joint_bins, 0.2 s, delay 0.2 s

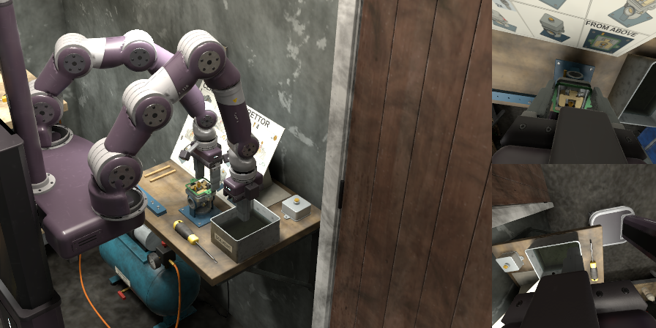R joints 14 33 8 124 0 14 76, 374 -267 180, 1 0 -100, -100 0 -1, 0. L joints -26 38 41 70 0 31 25, 451 1 114, 0 0 -100, 0 -100 0, 68. Torso joints 856. Base. Camera -500 -1341 1255, 53 64 -55, 77 -63 0

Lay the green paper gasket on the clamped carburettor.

128 128 128 128 128 128 128 0 128 130 128 127 128 127 128 181 128 128 128 128
